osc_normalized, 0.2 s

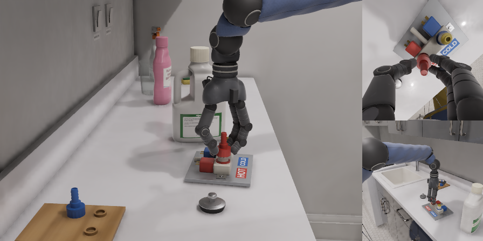R 752 -328 83, 0 0 -100, -69 -73 0, 27, tips 0 -25 176, 15 25 178, -15 25 178. Base. Camera 506 693 469, 31 -90 -29, -94 -33 0

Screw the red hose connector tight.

[0.005, -0.005, -0.001, 0.002, -0.001, -0.567, 0.83, 0.000, 0.000, 0.000, 0.000, 0.000, 0.000, 0.000, 0.000, 0.000, 0.000, 0.000, 0.000]
